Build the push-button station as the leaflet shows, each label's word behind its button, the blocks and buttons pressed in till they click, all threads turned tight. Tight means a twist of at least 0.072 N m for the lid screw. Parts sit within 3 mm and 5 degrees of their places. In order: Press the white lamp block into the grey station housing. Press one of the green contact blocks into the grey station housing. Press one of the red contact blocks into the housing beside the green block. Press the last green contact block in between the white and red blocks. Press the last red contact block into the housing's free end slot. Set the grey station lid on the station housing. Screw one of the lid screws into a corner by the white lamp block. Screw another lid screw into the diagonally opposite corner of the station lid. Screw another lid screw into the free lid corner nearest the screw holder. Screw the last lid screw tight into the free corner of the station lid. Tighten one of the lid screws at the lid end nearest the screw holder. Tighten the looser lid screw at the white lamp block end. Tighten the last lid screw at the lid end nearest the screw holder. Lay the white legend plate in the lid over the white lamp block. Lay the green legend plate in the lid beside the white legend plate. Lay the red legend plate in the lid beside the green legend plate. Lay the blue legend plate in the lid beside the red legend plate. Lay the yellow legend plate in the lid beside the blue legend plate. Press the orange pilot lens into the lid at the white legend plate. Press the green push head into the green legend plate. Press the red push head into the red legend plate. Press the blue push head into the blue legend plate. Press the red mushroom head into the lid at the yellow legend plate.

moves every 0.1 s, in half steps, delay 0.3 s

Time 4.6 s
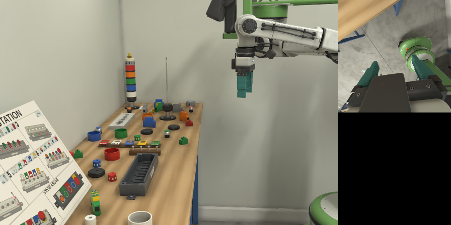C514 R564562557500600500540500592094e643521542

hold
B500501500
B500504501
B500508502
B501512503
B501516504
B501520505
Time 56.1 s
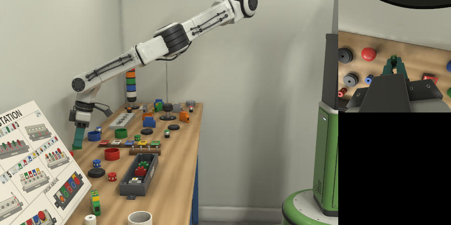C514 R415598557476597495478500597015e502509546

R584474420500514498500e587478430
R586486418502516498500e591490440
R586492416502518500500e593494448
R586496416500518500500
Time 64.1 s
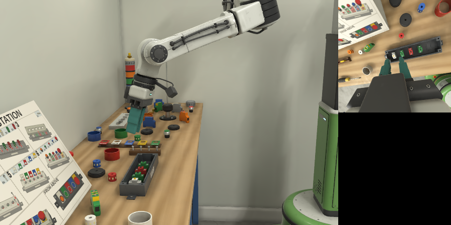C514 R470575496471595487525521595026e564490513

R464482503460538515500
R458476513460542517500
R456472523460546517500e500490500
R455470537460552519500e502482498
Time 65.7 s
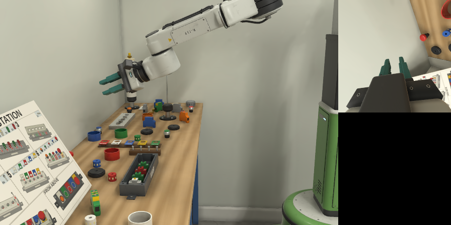C514 R444548550411534530520589460026e565484513

R550490591476556517500e514522500
R552494577476550513500e516522500
R551498563474544511500e508512502
R549504551476540511500e500506502
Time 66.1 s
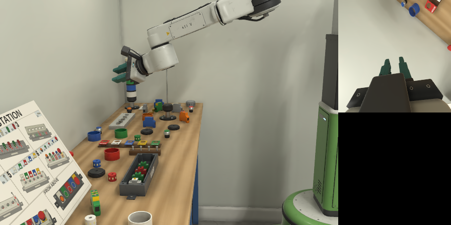C514 R453543574428531563485581443026e565485513

R543506541478536510500e502508500
R537506531480532508500e498504500
R533504523482526506500e502504500
R526506517484520506500e502502500
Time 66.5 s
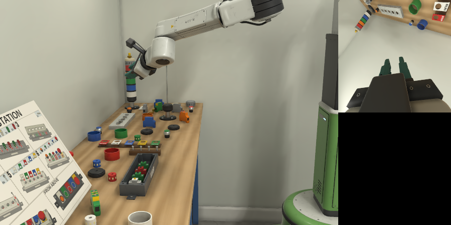C514 R465544588451539577457566439026e567487513

R520506514488516504500e500504500
R514504508492510502500e500500500
R508500504496506502500
R504500502
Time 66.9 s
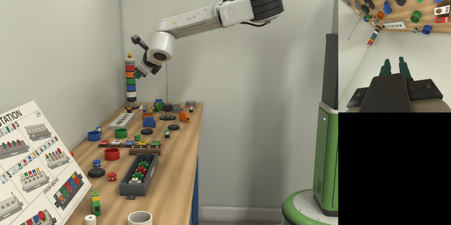C514 R470545592461546579445557439026e567487513

hold
hold
hold
R500500502
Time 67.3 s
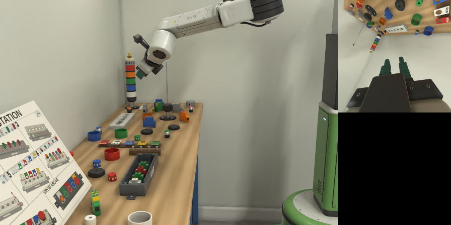C514 R472545593463548580442555440026e567487513

R504506510496506500500e488504502
R511516524490518498500e476510501
R517528540484530498500e454514503
R525540549478540498500e438522507
R531550553470548497500e424526512
R531558551462554499500e412532518
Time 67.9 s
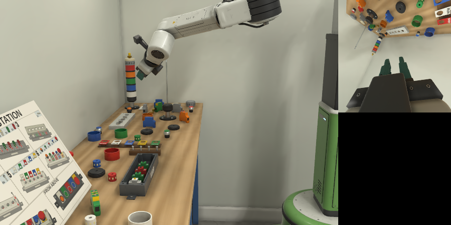C514 R474549598474554580435551444026e561489513

R527564545456558501500e403538526
R521564536450556505500e401538534
R509558526448554509500e401538542
R494550518446548513500e405540548
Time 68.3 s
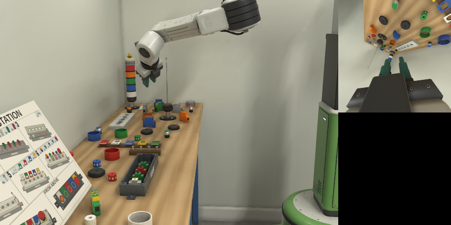C514 R480559607500571571418541459026e543496517

R482538514448542517500e413538552
R476526515452534521500e423534554
R472514515458528521500e435530551
R472506515466520519500e449528545
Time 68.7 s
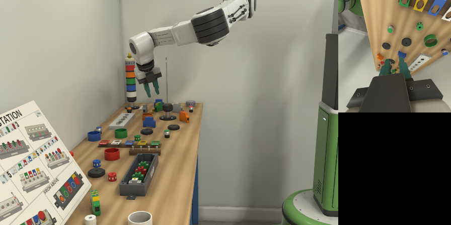C514 R480572613514594530403519485026e523505527

R476500513476514517500e463520537
R486500508484510512500e476512523
R494500504492504506500e488506512
hold
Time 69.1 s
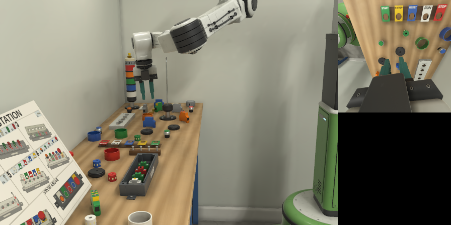C514 R475574616504600505400504497026e512511537

R500498500
hold
hold
R508502518500504500503
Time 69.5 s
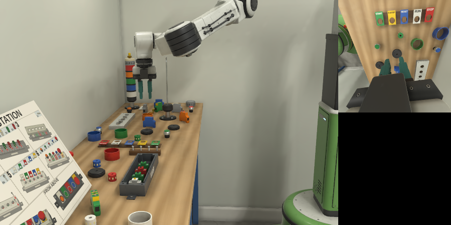C514 R473574617500600500400500500026e510512539

R519506538498510500500
R527510555498518500500
R531512567498528502500
R540514581496540502500
R546516591494552500500e442512577
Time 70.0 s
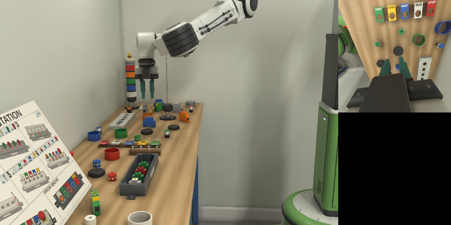C514 R477575624500600499400500507029e506513543

R548518595494560502500
R548516593494562504500
R550514591494564504500
R552514591496566504500
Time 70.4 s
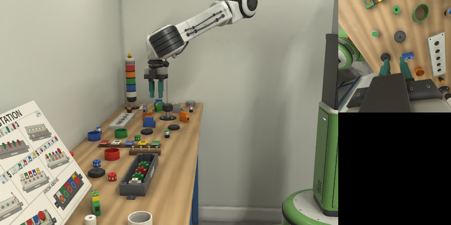C514 R487579645497600495412500548029e494515560

R554516593496564504500e464506607
R554516593498562504500e472506613
R556518593498558504500e480506614
R556518595498550506500e488508616
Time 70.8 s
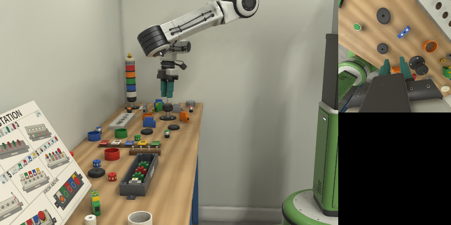C514 R499583665491599494445500584029e484514583

R556520597500536504500e501514618
R554522597500522502500e510520610
R546524589500510500500e520524600
R536528581e524524584
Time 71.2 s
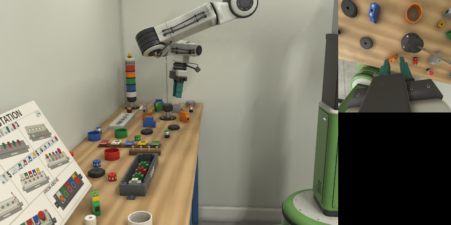C514 R510587683486599496474500596029e481516608

R519532564502500500500
R507534546
R499530526
R496526512
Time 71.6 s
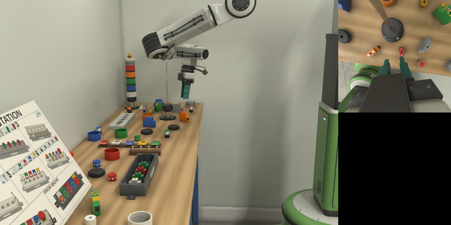C514 R518593700486599497478500598029e486521627

R496514502
hold
hold
hold
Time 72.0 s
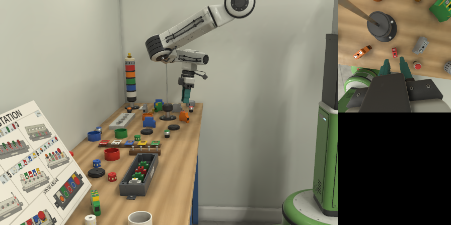C514 R517599704486599497478500598029e488523630

hold
R496522500500502500500
R492546500500504500500
R492556500
R494550500500504500500
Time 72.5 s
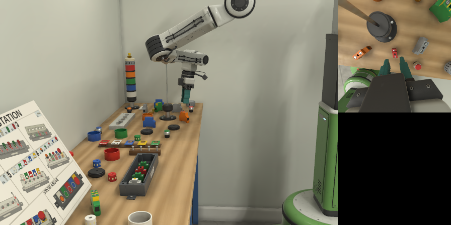C514 R517600704486599498479500598029e488524630

R496536498
R496524498
R498516500
R500510500
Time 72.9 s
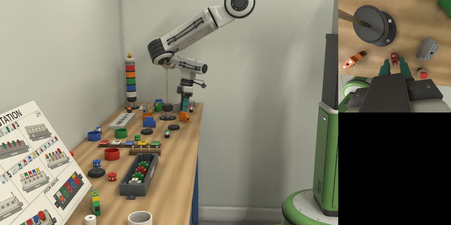C514 R515611704486599497481500598029e490527630

hold
hold
R500500500500500500471
hold
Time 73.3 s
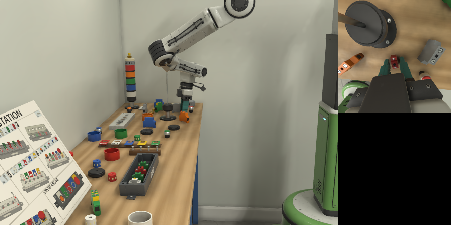C514 R515613704486599498481500598029e491528630

hold
R500498500
hold
hold
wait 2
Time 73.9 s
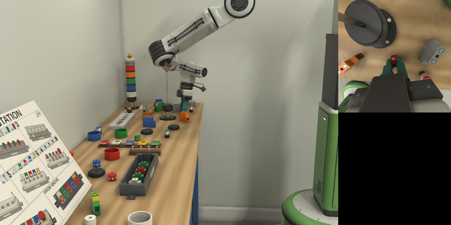C514 R515613704486599498481500598015e491528630

R500480500e498498496
R500458500
R500436496
R502426486
R497432454500502500500
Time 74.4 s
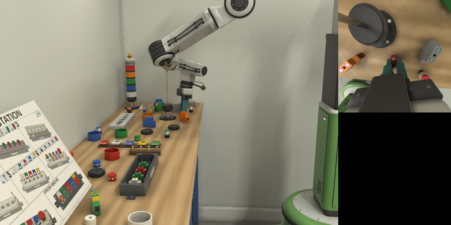C514 R515609704486599498481500598015e490527630

R492446418
R478462398498504500500e474476401
R468474393498506500500
R460484393498506500500
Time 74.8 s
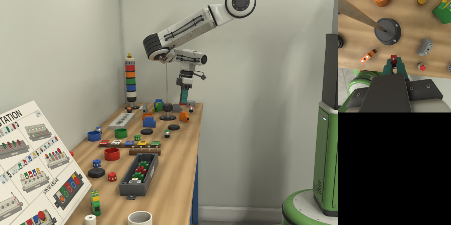C514 R513594691486599498483499598015e484520620

R452488395500506500500
R448492395500506500500
R446494397498506500500e510458384
R446496399498506500500
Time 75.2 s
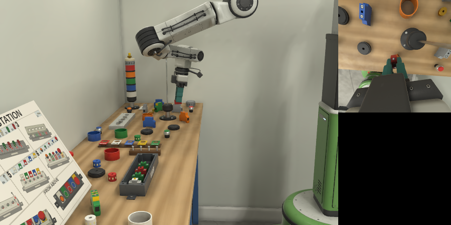C514 R505591671486599499487499599015e481513595

R446496399500508500500
R444496397500508500500
R446496397500508500500
R446498399500508500500
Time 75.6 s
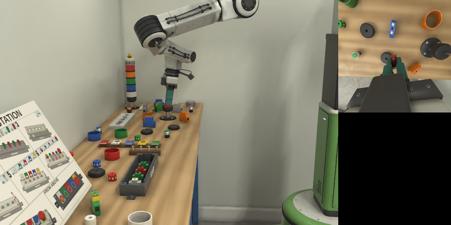C514 R493590649486599499492500600015e484503571

R448498397498508500500e556472411
R450498395498506500500e578506402
R454500395500506500500e592524404
R458502393500508500500e592524418
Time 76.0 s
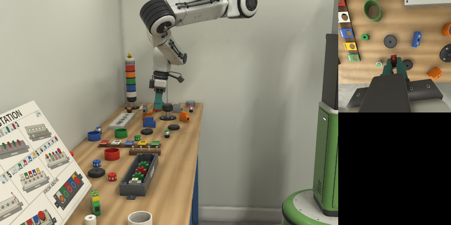C514 R481589627486599500498500600015e494493550

R460502391500508500500e587514432
R466502391500508500500e585514442
R472502389498506502500e581508450
R478504386498506502500e579510458
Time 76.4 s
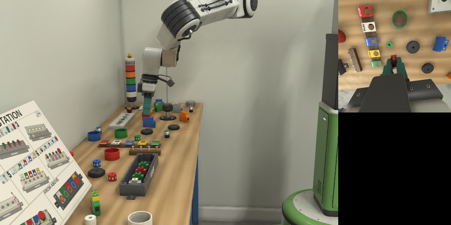C514 R471589603486599501503500600015e513497532

R484504386500506500500e569494465
R492506386500506500500e573502468
R500506384498506500500e569504475
R512510386500504500500e566492477
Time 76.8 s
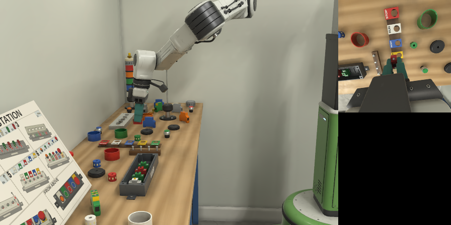C514 R466590579486599502508500600015e530498522

R520512388500504500500e556482481
R530516391
R538520397
R542528411
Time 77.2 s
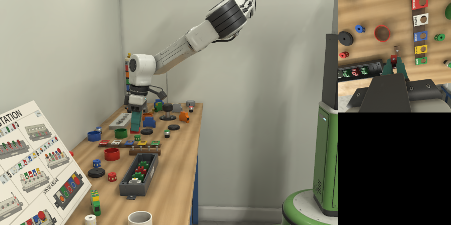C514 R469593551486599502512500599015e544496517

R540536427
R525546457
R510552486
R502544500e496540508
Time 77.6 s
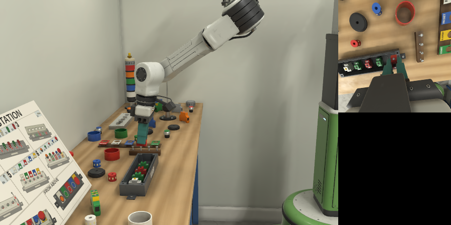C514 R476599534486599502512500599015e555495514

R500528502
R500514500
hold
hold
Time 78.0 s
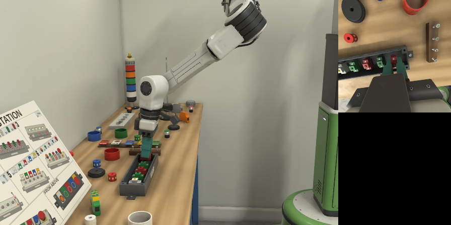C514 R477608532486599502512500599015e555501516

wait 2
R500508500
R500516502
R502514502
R502508500
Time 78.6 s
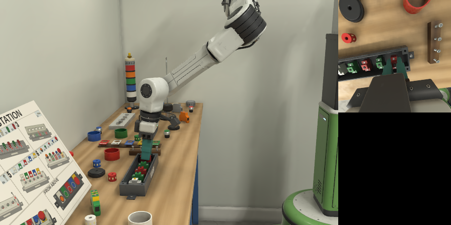C514 R477609532486599502512500599015e555502516

R500504500
R500504500
hold
hold
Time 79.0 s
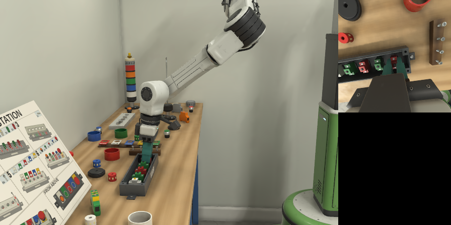C514 R477612532486599502512500599015e554504516

R500510500
R500516500
R500524500
R502530502
R500530502
hold
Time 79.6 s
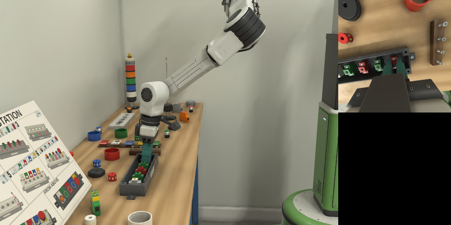C514 R477612532486599502512500599015e554504516

hold
R500520502
R500508502
R500502502
R500496502
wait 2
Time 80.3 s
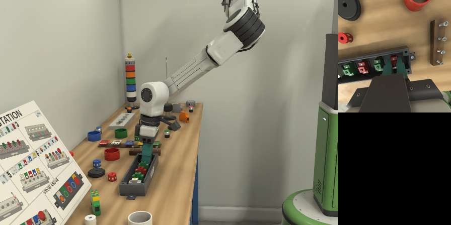C514 R477612532486599502512500599015e554504516

hold
R500496500500500500511
hold
hold
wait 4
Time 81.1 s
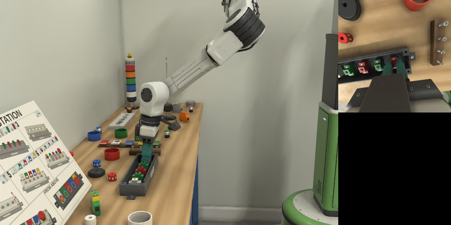C514 R477612532486599502512500599024e554504516

hold
R500480500
R500460502500498500540
R498442512500494500540e510468492
R495434526500490498540e504472494
R485440554500484498540
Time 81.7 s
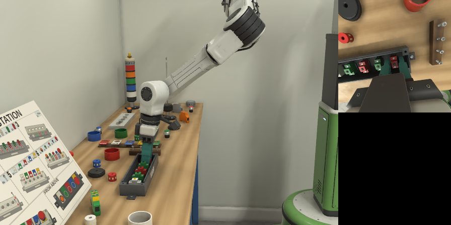C514 R477609532486599501512500599026e555500515

R478450580500478498540
R474462599502474498540
R472472605502470498540
R472482605500466496535
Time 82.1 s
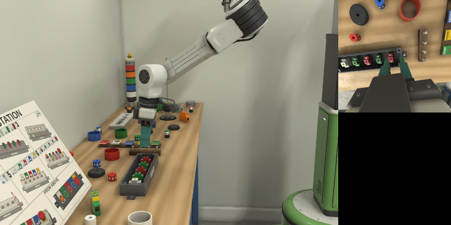C514 R474595543487599500500500600042e553496515

R470486607500464496500e431540527
R470490607502462496500e431546533
R472492607502460496500e427548542
R472492607502458496500
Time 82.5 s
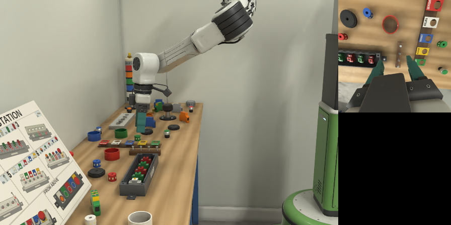C514 R468590566490599497475500597078e539502519

R472494609502458498500
R472496607502458498500
R472496607502458498500e427542568
R472498609502458498500e432542573
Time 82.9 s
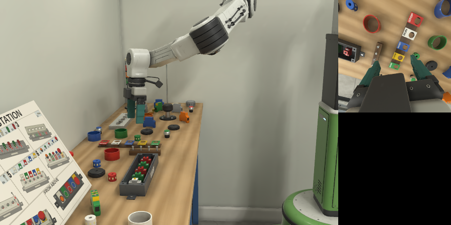C514 R463588586493600496450500587086e523512530

R472498609504458498500e436536577
R470498609504458498500e440532581
R470500607504460498500e444528585
R472502609504462500500e448524589
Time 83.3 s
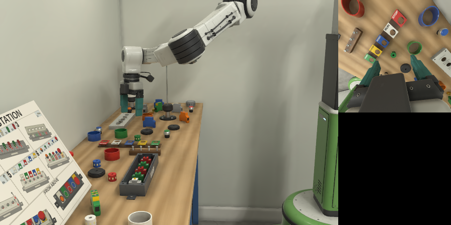C514 R457588613497600496423500564086e508520546

R472500609502464500500e452518591
R470500609502466500500e454514595
R470502609504468500500
R470504607504472500500
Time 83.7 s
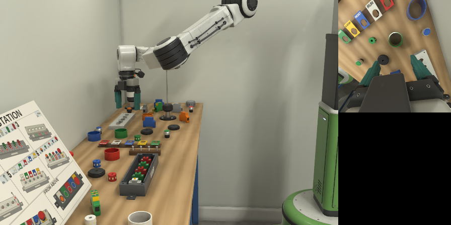C514 R451588634499600497409500542086e496525565

R472504605502476500500
R474506599502482502500
R476506587502490502500
R480508570502496502500
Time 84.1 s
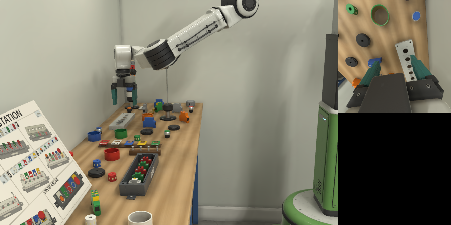C514 R445589657501600499402501520086e488526587

R483510554
R487512536
R492510522
R496506510
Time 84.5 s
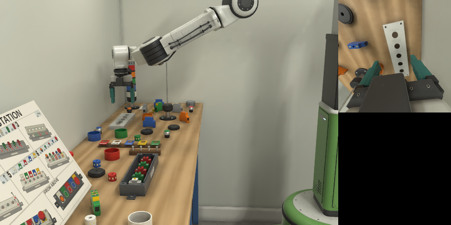C514 R441591675500600499401500513086e485524603

hold
R500500500
hold
hold
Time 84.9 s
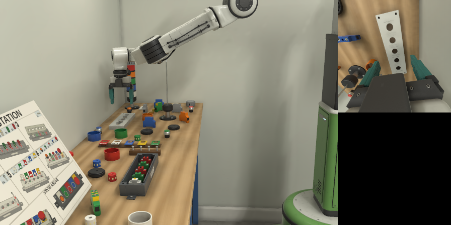C514 R439592679500600500401500513086e484523607

hold
R502520500
R500540500
R500548500500498500500
R500544500e514522514
R502546500
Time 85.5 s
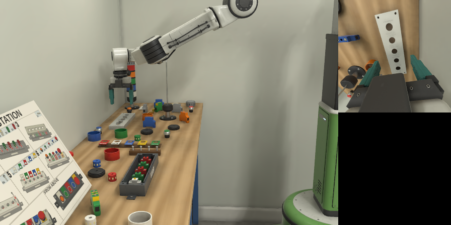C514 R439596679500600500401500513086e485525608

R500548500
R500544500
R500540500
R500530500
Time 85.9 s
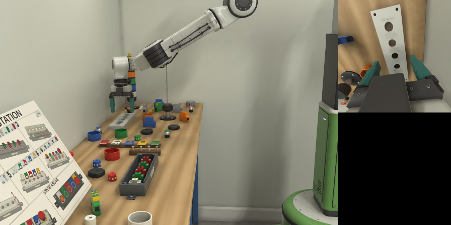C514 R439607679500600500401500512086e488529612

R500520502
R500512500
R500508498
R500504500
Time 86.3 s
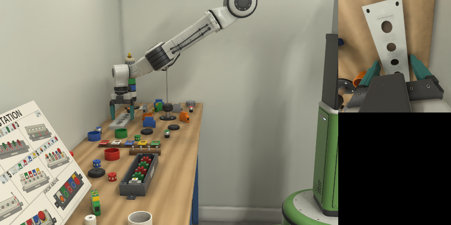C514 R439614679500600500401500512086e490531614

hold
hold
R500498500500500500482
hold
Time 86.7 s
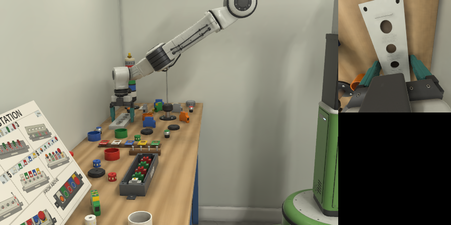C514 R439616679500600500401500512086e490532615

hold
hold
hold
hold
hold
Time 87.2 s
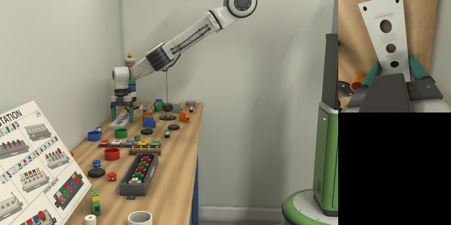C514 R439615679500600500401500512072e490532615

R502500500500500500495
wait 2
R500500500
R500496500
R500480500
R500458498
R500434494
R504422484
R511430450
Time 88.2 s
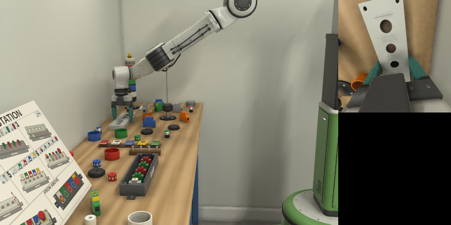C514 R439613679500600500401500512072e489530613

R518448416e508504400
R522464394
R526474387
R528484383
